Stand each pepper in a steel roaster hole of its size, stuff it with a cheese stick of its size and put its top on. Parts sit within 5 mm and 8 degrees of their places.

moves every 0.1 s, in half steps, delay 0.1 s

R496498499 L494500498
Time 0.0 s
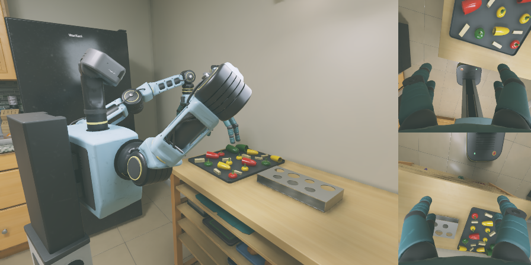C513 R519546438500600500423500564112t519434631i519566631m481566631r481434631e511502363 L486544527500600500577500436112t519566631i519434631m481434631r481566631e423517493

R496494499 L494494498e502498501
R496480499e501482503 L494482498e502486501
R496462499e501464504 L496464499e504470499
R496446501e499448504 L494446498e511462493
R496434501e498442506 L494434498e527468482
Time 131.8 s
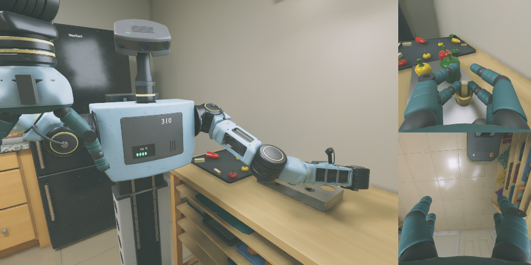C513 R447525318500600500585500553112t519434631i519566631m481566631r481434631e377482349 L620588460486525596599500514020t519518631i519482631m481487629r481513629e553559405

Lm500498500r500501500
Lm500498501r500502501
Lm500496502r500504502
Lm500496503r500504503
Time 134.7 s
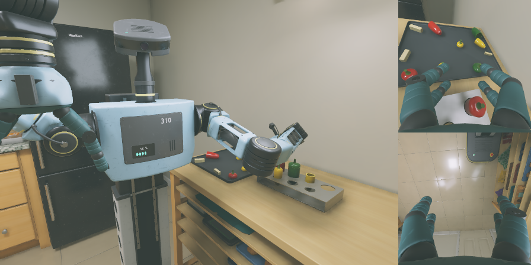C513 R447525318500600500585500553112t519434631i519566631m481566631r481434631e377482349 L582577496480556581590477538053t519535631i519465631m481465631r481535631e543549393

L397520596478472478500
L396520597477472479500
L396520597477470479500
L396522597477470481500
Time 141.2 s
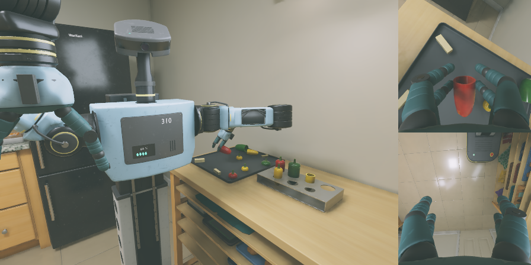C513 R447525319500600500585500553112t519434631i519566631m481566631r481434631e378482349 L529586541465582545551476583034t519526631i519475631m481473631r481527631e577530447

L580462403522524522500r500490497
L580462403521522524500m500511497e418554338
L582462404521522526500e404562355
L582462404521520526500r500489497e397568382
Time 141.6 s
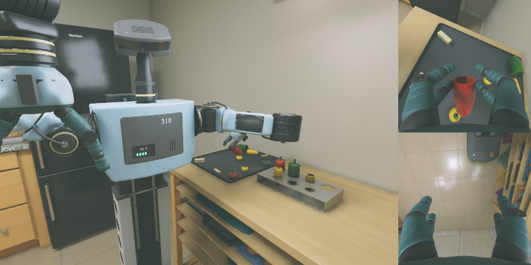C513 R447525318500600500585500553112t519434631i519566631m481566631r481434631e378482349 L544579524463571560565473571034t519526631i519475631m481473631r481527631e569535415

L582462404521520526500m500511497
L582464404521518526500m500511497
L584464404520518528500m500512497r500488497
L584464404520516528500
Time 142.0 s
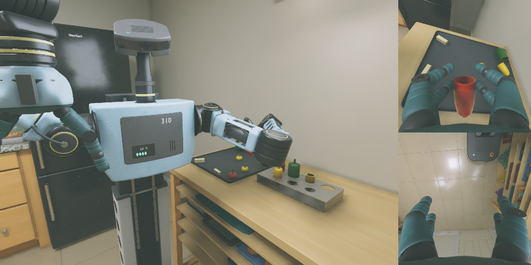C513 R447525318500600500585500553112t519434631i519566631m481566631r481434631e377482349 L558572508461556573577476559034t519526631i519475631m481474631r481527631e551545397

L584464404519516530500
L584464404521514531500r500487497
L584464404521514531500
L584464404521512531500m500513497
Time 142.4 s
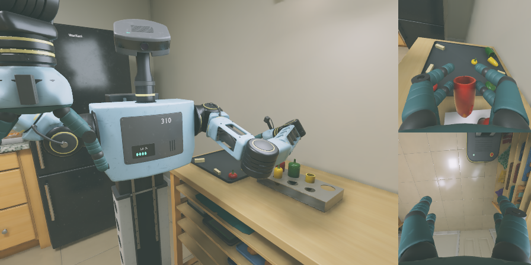C513 R447525318500600500585500553112t519434631i519566631m481566631r481434631e377482349 L572566491461540583586484549034t519526631i519475631m481474631r481527631e541550392

L585468402519510530500r500486497
L584476404518508527500
L576494414516506522500
L565510427511506517500r500486497
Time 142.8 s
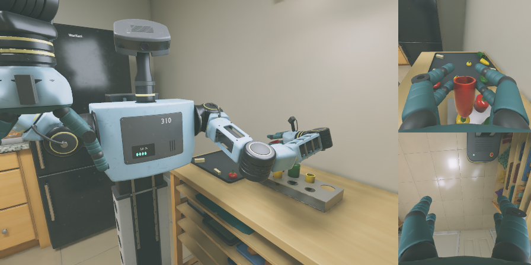C513 R447525318500600500585500553112t519434631i519566631m481566631r481434631e377482349 L587560474460523589591494542034t519526631i519475631m481474631r481527631e540552392

L546534448507504511500m500514497r500485497
L531548466504502508500
L516552484
L506542494r500485496
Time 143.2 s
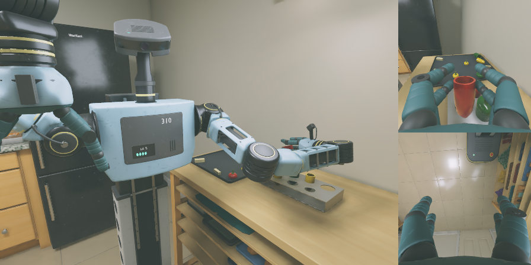C513 R447525318500600500585500553112t519434631i519566631m481566631r481434631e377482349 L596564464461515591592499540034t519526631i519475631m481473631r481526632e543554395

L500526500
L497512501m500515496
hold
Lr500484495
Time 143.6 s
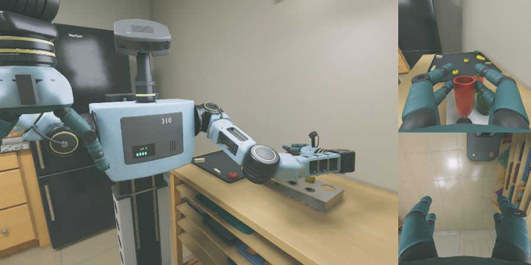C513 R447525318500600500585500553112t519434631i519566631m481566631r481434631e377482349 L597569463461514591592500540034t519526631i519475631m481473631r481526632e544556396

Lm500516496
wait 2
L499498502
L499498504m500517496r500484495
hold
Lm500517495
L499500502
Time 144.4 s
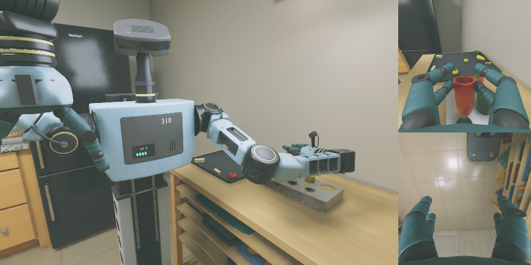C513 R447525318500600500585500553112t519434631i519566631m481566631r481434631e377482349 L597569463461514591592500540034t519526631i519475631m481473631r481526631e544556396

hold
Lm500518495r500483495
hold
L499504502
L499514502
L499530502499500502500
L501542503r500482494
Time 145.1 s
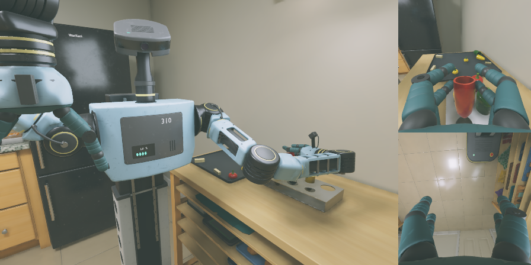C513 R447525318500600500585500553112t519434631i519566631m481566631r481434631e377482349 L597570463461514591592500540034t519526631i519475631m481474631r481526631e544557397

L501548503499502502500
L500546500m500519494
L501540498
L503534492500500500500
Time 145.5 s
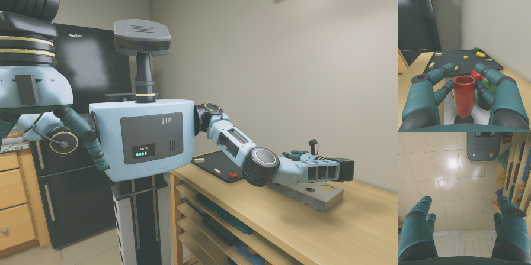C513 R447525318500600500585500553112t519434631i519566631m481566631r481434631e377482349 L598578463461514591592501539034t519526631i519475631m481474631r481526631e545560399

L503534491
L504532489
L505528485
L509522480r500481494
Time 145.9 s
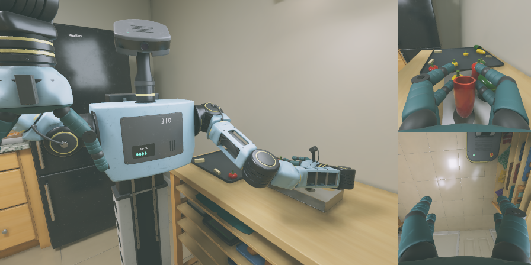C513 R447525318500600500585500553112t519434631i519566631m481566631r481434631e377482349 L598584461461513591592501539034t519526631i519475631m481474631r481526631e545562400

L511516474m500519494
L512514472
L509514475
L506518483
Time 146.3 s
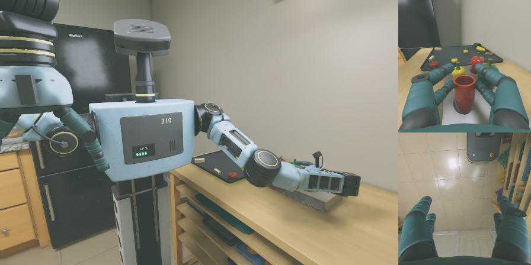C513 R447525318500600500585500553112t519434631i519566631m481566631r481434631e377482349 L600587457461513591592501539034t519526631i519475631m481474631r481526631e547562402

L503520492m500520494
L501520498r500480494
L499514502t500509500i500491500m500511496r500490496
Lm500509496r500491496
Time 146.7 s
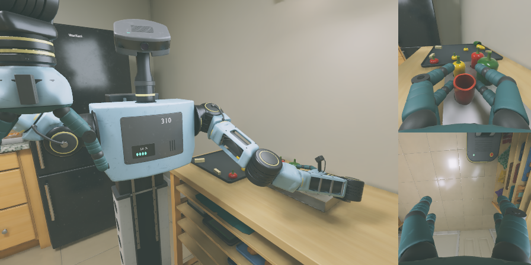C513 R447525318500600500585500553112t519434631i519566631m481566631r481434631e377482349 L601591455461513591592501539034t519526631i519475631m481474631r481526631e549562404

Lt500507500m500508497r500492497
Lm500506497r500493497
Lm500505498r500495498
Lm500504499r500496499
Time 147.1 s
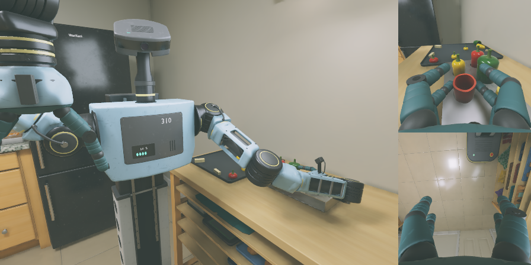C513 R447525318500600500585500553112t519434631i519566631m481566631r481434631e377482349 L601592455461513591592501539051t519534631i519467631m481473630r481527630e549563404

Lm500503499r500497499
Lm500502500r500499500
Lm500501500r500499500
Lm500500501r500501500
Lm500499500r500502500
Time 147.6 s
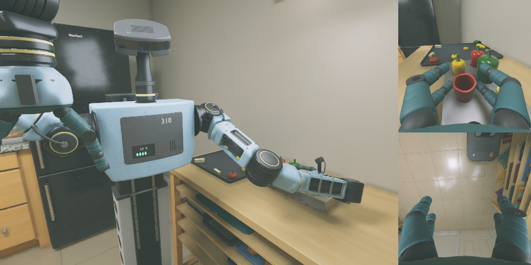C513 R447525318500600500585500553112t519434631i519566631m481566631r481434631e377482349 L601592455461514591592501539051t519534631i519466631m481472630r481528630e549563404

Lm500498501r500503501
Lm500498500r500503501
Lm500496500r500504501
Lm500496500
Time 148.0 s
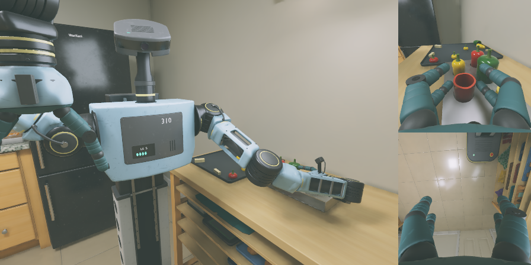C513 R447525318500600500585500553112t519434631i519566631m481566631r481434631e377482349 L601592455461514591592501539051t519534631i519466631m481470631r481531631e549563404

Lr500503500
hold
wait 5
L497488501
L497474501
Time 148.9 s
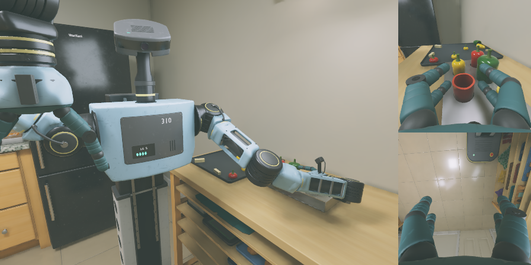C513 R447525318500600500585500553112t519434631i519566631m481566631r481434631e377482349 L601592455461514591592501539051t519534631i519466631m481466631r481534631e549563404

L497458501
L497450503t500494500i500506500m500506500r500494500
L489452513498500499500t500488500i500512500m500512500r500488500
L480462527494500498500t500488500r500488500e481484474
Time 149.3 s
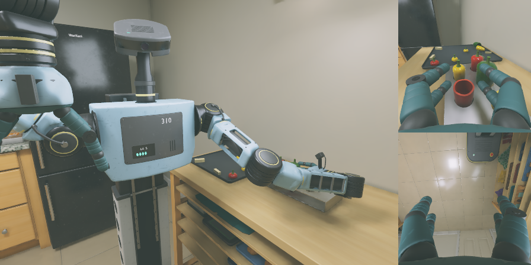C513 R447525318500600500585500553112t519434631i519566631m481566631r481434631e377482349 L601586455461514591592501539050t519533631i519467631m481467631r481533631e548561402

L463476553487500494500i500511500m500511500r500488500e471484469
L448486575476500490500t500494500i500505500m500505500r500495500
L433496595465500484500i500504500m500504500r500496500
L425502607454500480500t500496499i500504499m500504499r500496499
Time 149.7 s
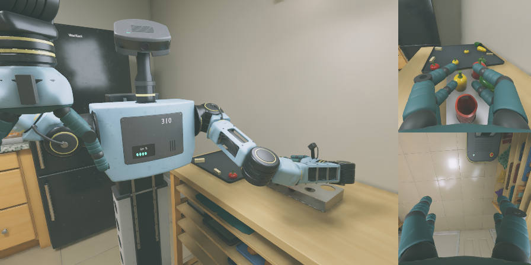C513 R447525318500600500585500553112t519434631i519566631m481566631r481434631e377482349 L596581462462521590592501539025t519521631i519479631m481479631r481521631e543558397

L420508614448500478500t500499500i500502500m500502500r500498500
L419510618445500477500
L419514618445500475500
L421514619445500475500
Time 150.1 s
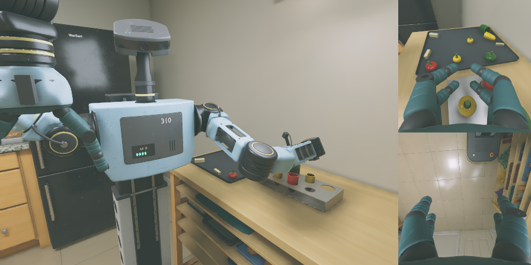C513 R447525318500600500585500553112t519434631i519566631m481566631r481434631e377482349 L583583481466551579592501539020t519518631i519482631m481482631r481518631e541551392

L421516619447500475500
L421516617448500478500
L425516605458500481500
L434516592469500485500
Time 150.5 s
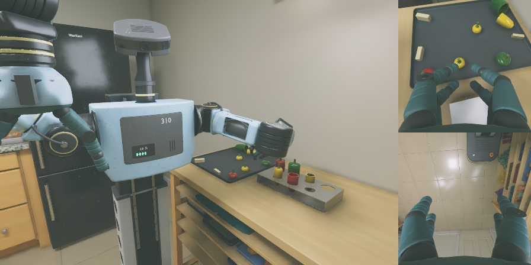C513 R447525318500600500585500553112t519434631i519566631m481566631r481434631e377482349 L570586500475577558592501539020t519518631i519482631m481482631r481518631e555535399

L449512567482500492500
L465508547491500495500
L481502525
hold
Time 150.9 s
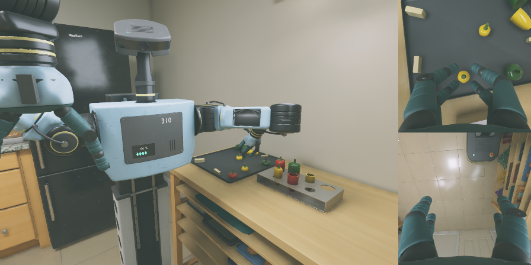C513 R447525319500600500585500553112t519434631i519566631m481566631r481434631e377482349 L561589513480586546592501539020t519518631i519482631m481482631r481518631e567525413

L496500505
hold
hold
hold
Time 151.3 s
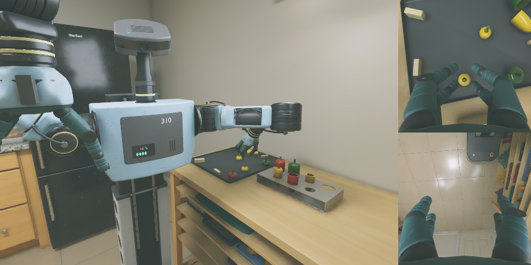C513 R447525318500600500585500553112t519434631i519566631m481566631r481434631e377482349 L560589514480587546592500539020t519518631i519482631m481482631r481518631e568524415

hold
L497508501
L497520501
L497536503
L497550503
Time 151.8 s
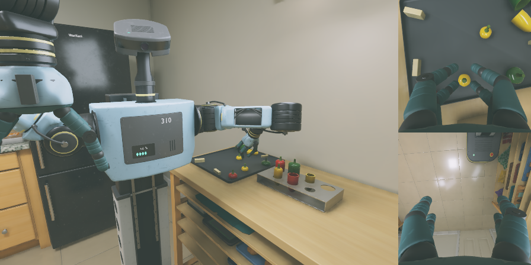C513 R447525318500600500585500553112t519434631i519566631m481566631r481434631e377482349 L560590514480587546592500539020t519518631i519482631m481482631r481518631e568525415

L497552503
L497548501
L497536501
L497524501
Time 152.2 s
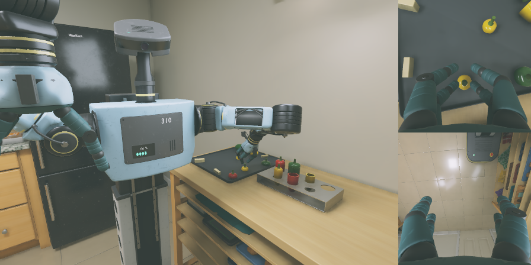C513 R447525319500600500585500553112t519434631i519566631m481566631r481434631e377482349 L560599515480586546592500539020t519518631i519482631m481482631r481518631e570527417

L499512502
hold
hold
Lt500494500i500504500m500504500r500495500
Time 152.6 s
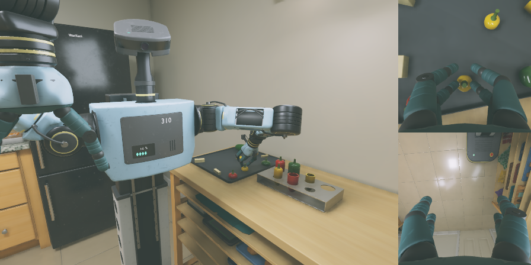C513 R447525318500600500585500553112t519434631i519566631m481566631r481434631e377482349 L560602515480587546592500539020t519518631i519482631m481482631r481518631e570528418

hold
Lt500494500i500504500m500504500
Lt500494500i500504500m500504500r500495500
Lt500494500i500504500m500504500r500495500
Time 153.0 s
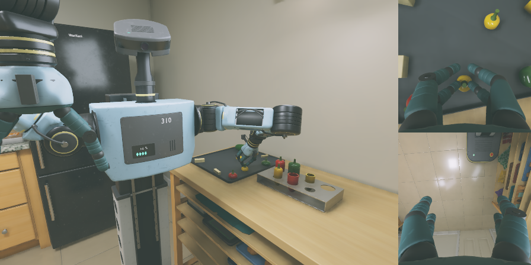C513 R447525318500600500585500553112t519434631i519566631m481566631r481434631e377482349 L560602515480587546592500539010t519512631i519485631m481485631r481514631e570528418

Lt500494499i500504500m500504500
Lt500495499i500504500m500504500r500495500
Lt500497500i500504500m500499500r500501500
Li500504500m500499500r500501500
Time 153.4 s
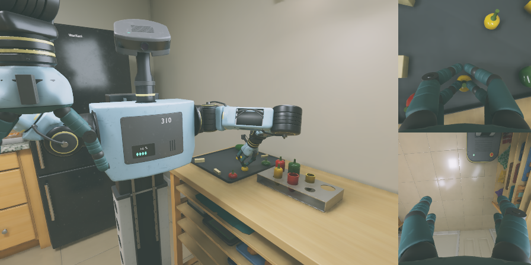C513 R447525318500600500585500553112t519434631i519566631m481566631r481434631e377482349 L560602515480587546592500539000t519505631i519490631m481488631r481510631e570528418

Li500505500
Li500505500
Lt500497498i500504498m500505498r500495498
Lt500495498i500505497m500506498r500493498
hold
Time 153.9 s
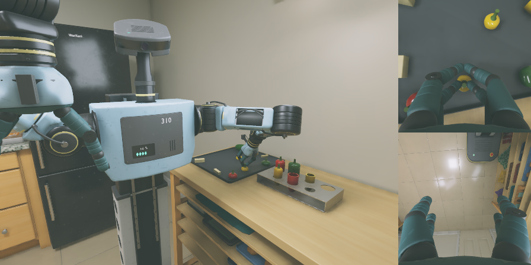C513 R447525319500600500585500553112t519434631i519566631m481566631r481434631e377482349 L560602515480587546592500539000t519505632i519492632m481488631r481511631e570528418

hold
L498488499
L498476499
L505458493500498500500
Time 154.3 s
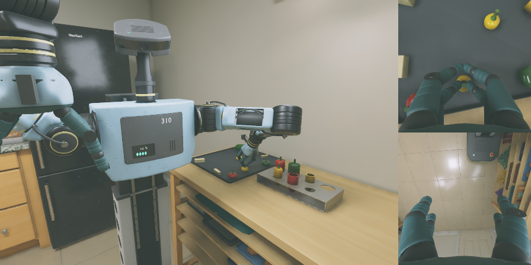C513 R447525319500600500585500553112t519434631i519566631m481566631r481434631e377482349 L560602515480587546592500539000t519504631i519492631m481488631r481509631e570528418

L516446484498496499500
L537436466498490499500t500497498i500505498
L556432449496484499500
L574434434496476499500
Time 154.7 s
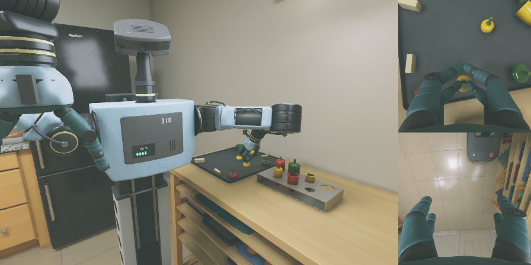C513 R447525319500600500585500553112t519434631i519566631m481566631r481434631e377482349 L563593512480587545591500541000t519504631i519491631m481488631r481509631e568526414

L581438424497470497500t500498499i500504498
L587442420497464497500
L588446418496462499500
L590446419496462499500
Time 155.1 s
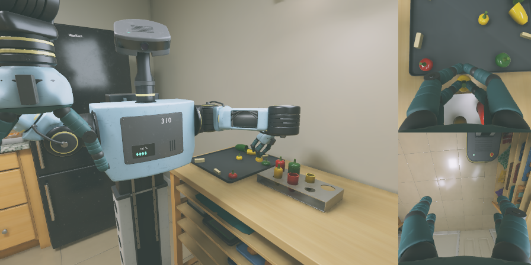C513 R447525318500600500585500553112t519434631i519566631m481566631r481434631e377482349 L576582500474588540584499555000t519504631i519491631m481488631r481509631e563525407

L590448419497462501500
L590446417498464499500
L588448416497462501500
L588448416499464502500
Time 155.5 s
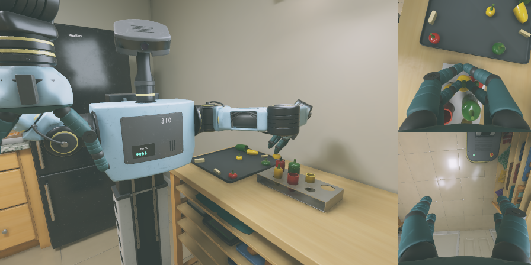C513 R447525318500600500585500553112t519434631i519566631m481566631r481434631e377482349 L591573485466588533569500572000t519504631i519491631m481488631r481509631e563525407

L588454418499464502500
L586468422499466502500e529476550
L578488428499468502500t500498499e529466557
L565514440499472502500e525474555
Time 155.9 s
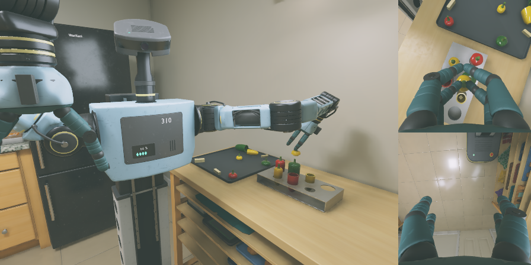C513 R447525318500600500585500553112t519434631i519566631m481566631r481434631e377482349 L606565471459587526553500585000t519504631i519491631m481488631r481509631e567522413

L550538454500478500500
L532562469500484500500i500503498
L519576481500488500500
L508568490t500498499
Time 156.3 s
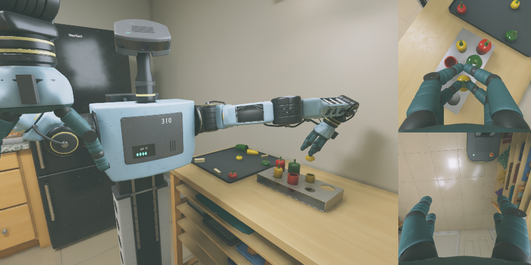C513 R447525319500600500585500553112t519434631i519566631m481566631r481434631e377482349 L616570462454586520540500592000t519504631i519491631m481488631r481509631e571521421

L501550498
L498528499
hold
L497502501
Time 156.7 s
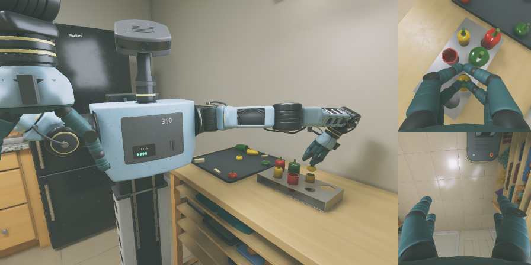C513 R447525319500600500585500553112t519434631i519566631m481566631r481434631e377482349 L617580461453586519537500593000t519504630i519491630m481488631r481509631e572525423

hold
hold
L497506501
L497516503
L497524503
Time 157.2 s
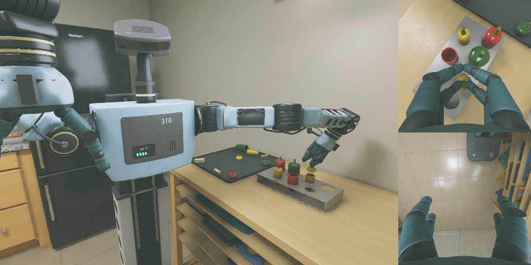C513 R447525319500600500585500553112t519434631i519566631m481566631r481434631e377482349 L617581461453586519537500593000t519504630i519491630m481488631r481509631e572526423

L497524501
L497522501
L496516501
L496510501t500503500i500500499m500502499r500499499
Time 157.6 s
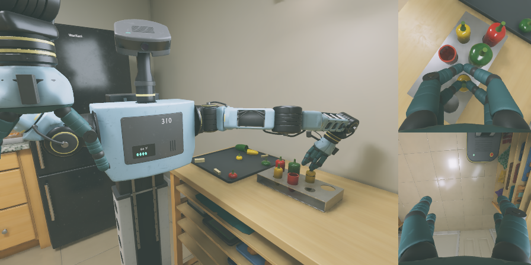C513 R447525319500600500585500553112t519434631i519566631m481566631r481434631e377482349 L617585461453586519537500593000t519504630i519491630m481488631r481509631e572528423

Lt500510501i500494501m500498500r500504500
Lt500514501i500490501m500495500r500508500
Lm500494500r500508500
Lt500506500
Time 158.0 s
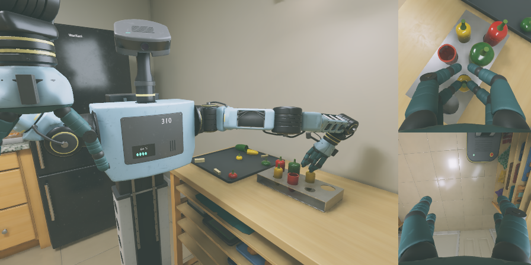C513 R447525319500600500585500553112t519434631i519566631m481566631r481434631e377482349 L617586461454587519537500593013t519515631i519485631m481486631r481514631e572528423

Li500498500m500498500r500502500
hold
hold
Lt500499500i500501500
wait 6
L496486501
L496472501t500504500i500496500m500496500r500504500
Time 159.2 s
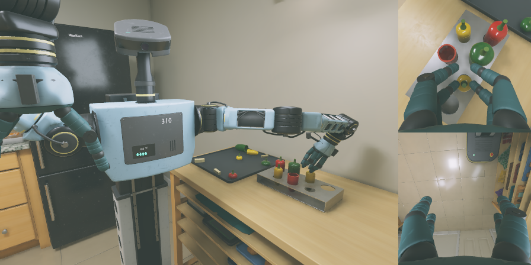C513 R447525319500600500585500553112t519434631i519566631m481566631r481434631e377482349 L617586461454587519537500593019t519517631i519483631m481483631r481517631e572528423

L490448503498500499500
L485432507498502499500
L464430517496504499500
L445442530492508497500
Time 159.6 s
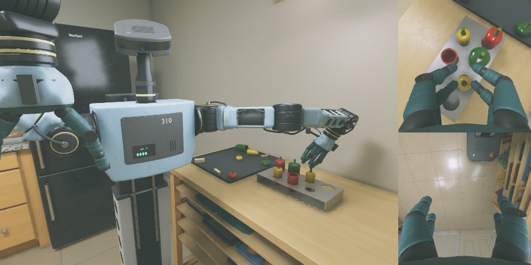C513 R447525319500600500585500553112t519434631i519566631m481566631r481434631e377482349 L616579461454587518538501593025t519521631i519479631m481479631r481520631e571525421

L417466545489512496500
L396488555483518494500
L383508563481522493500
L377522567479526493500
